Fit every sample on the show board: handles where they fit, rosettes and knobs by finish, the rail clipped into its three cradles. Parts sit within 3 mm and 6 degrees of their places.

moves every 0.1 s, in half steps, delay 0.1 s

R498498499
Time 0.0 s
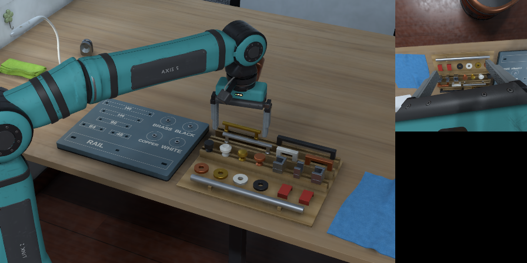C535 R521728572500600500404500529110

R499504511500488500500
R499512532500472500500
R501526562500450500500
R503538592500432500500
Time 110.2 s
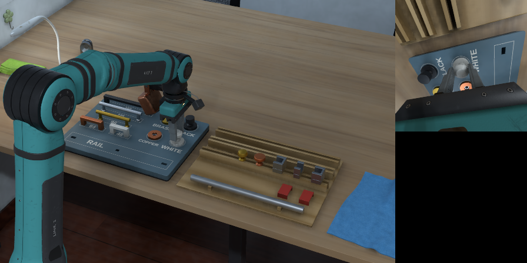C535 R480784646500600500456500410032

hold
hold
R499504498499500498514
hold
hold
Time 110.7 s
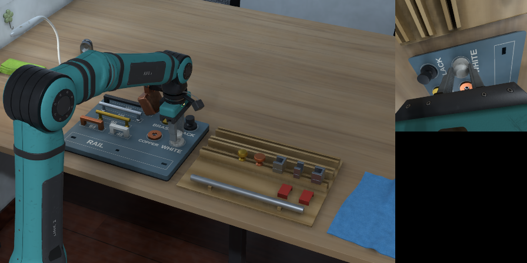C535 R480785645500600500456500410046

hold
R499486498
R499466498
R515446490
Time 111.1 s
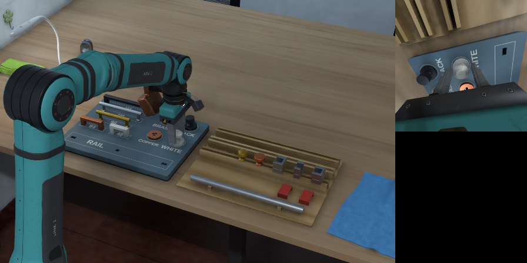C535 R480784645501600500456500410046

R541434475
R575444457
R600462445
R614482438
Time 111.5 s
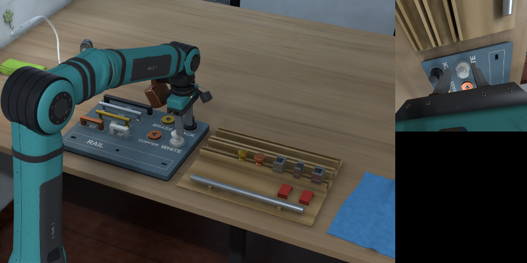C535 R490775640500600500456500410046

R618492436500500500500
R616496437
R611498439
R600500445
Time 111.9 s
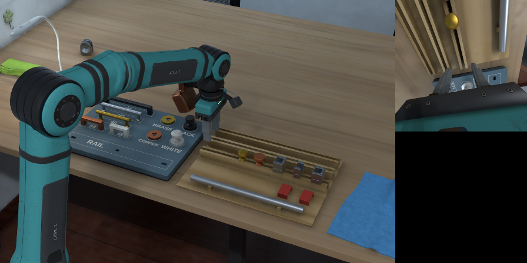C535 R512774628500600500456500410046

R588500453
R574500460
R559500467
R541504475
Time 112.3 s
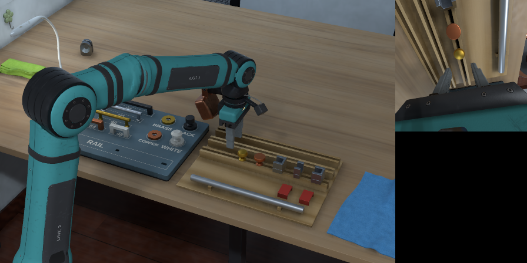C535 R523774622500600500456500410046

R523508484
R510508493
R503504496
hold
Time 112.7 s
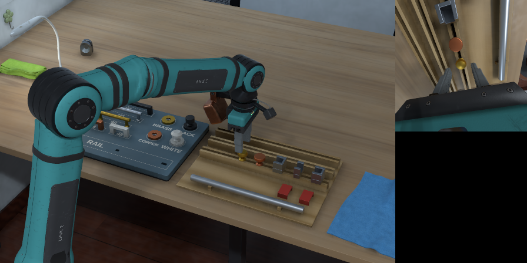C535 R527776621500600500456500410046

hold
hold
R497510499
R497520499
R497532499
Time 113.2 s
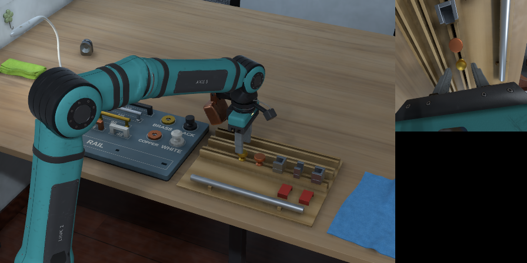C535 R527778621500600500456500410046

R497534499
R497528499
R497520499
R497510499
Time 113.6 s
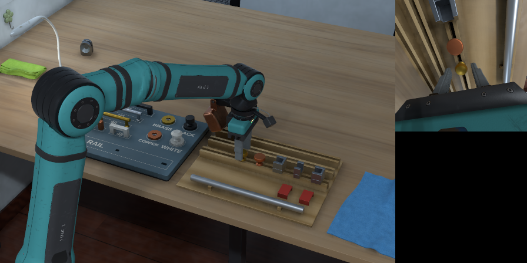C535 R527783621500600500456500410046

hold
R497500499
R499500498500500500460
R499498498500500500460
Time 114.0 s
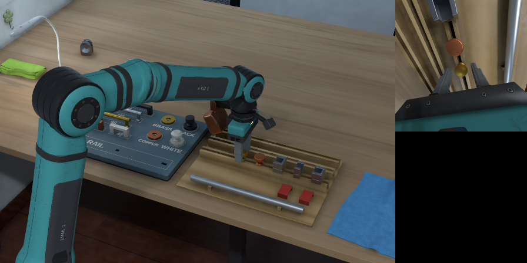C535 R526784621500600500456500410041

R499498498500500500460
hold
R497494499
R497476499
R497452499
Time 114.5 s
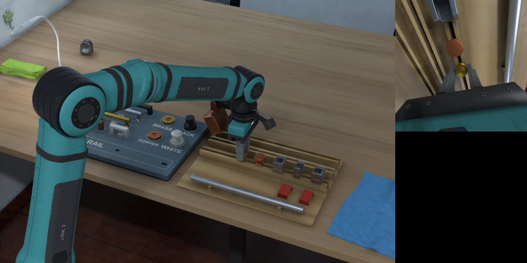C535 R527784621500600500456500410028

R496418500
R491394504
R472392525
R448408548
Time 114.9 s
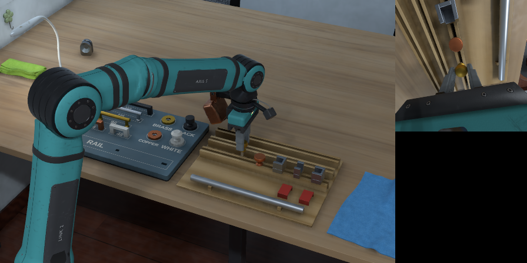C535 R526771621500600500456500410028

R426440572
R410466584
R404484591
R400494591
